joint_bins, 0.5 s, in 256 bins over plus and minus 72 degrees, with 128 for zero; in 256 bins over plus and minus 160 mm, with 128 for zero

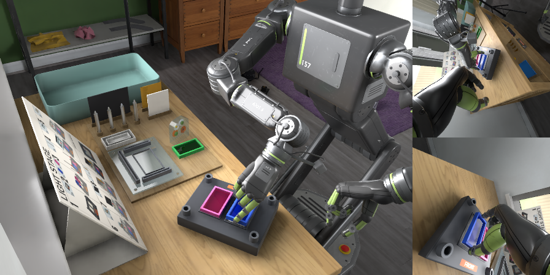R joints 73 -10 -90 79 28 -88 54, 489 148 849, 22 -34 -91, 88 47 4, 58, tips 15 -2 125, 15 97 126, 6 45 63, -10 43 56, -22 42 51. L joints 6 54 20 114 90 -87 -77, 418 362 934, 51 4 -86, -9 100 0, 12, tips 15 -28 124, 15 -65 125, 6 -43 74, -10 -40 66, -21 -39 60. Torso joints 370. Base. Camera 948 610 1567, -47 -64 -62, -81 59 1

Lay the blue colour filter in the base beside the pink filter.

128 127 128 127 130 128 125 115 128 128 128 128 128 128 128 128 128 128 128 128 128 128 128 128 128 128 128 128 128 128 32 128 128 128 128 128 128 128 128 128 128 128 128 128 128 128 128 128 128 128
